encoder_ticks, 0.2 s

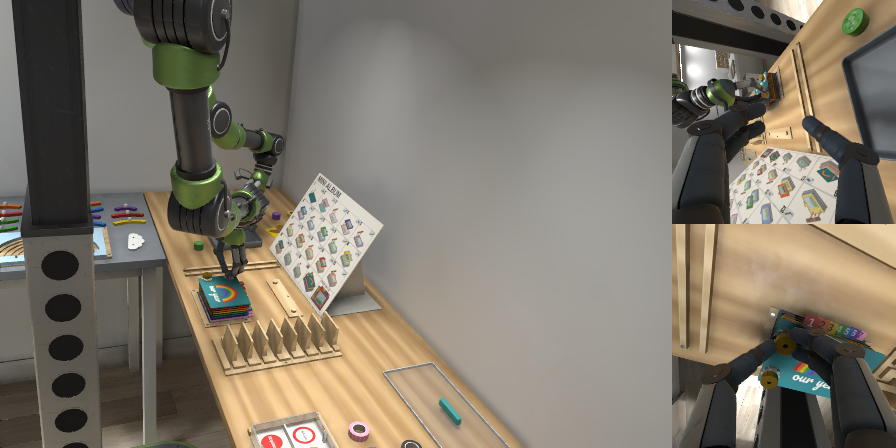R joints -56 8 71 38 -64 107, 286 187 872, 0 -2 -100, 44 -90 2, 14, tips 0 -16 144, 12 15 146, -12 15 146. L joints 39 29 45 2 -94 -163, 400 435 949, -52 -69 -50, 24 45 -86, 40, tips 0 29 146, 12 -28 147, -12 -28 147. Torso joints 822. Base. Camera -83 -1160 1629, 41 82 -39, 91 -40 12
1413,2140,2858,2478,1324,3266,14,0,-16,144,12,15,146,-12,15,146,2488,2378,2561,2069,979,194,40,0,29,146,12,-28,147,-12,-28,147,822,0,0,2048

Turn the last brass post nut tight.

1367,2085,2924,2290,1536,3700,0,0,-3,140,12,5,142,-12,6,143,2487,2378,2563,2069,978,195,40,0,29,146,12,-27,147,-12,-27,146,822,0,0,2048
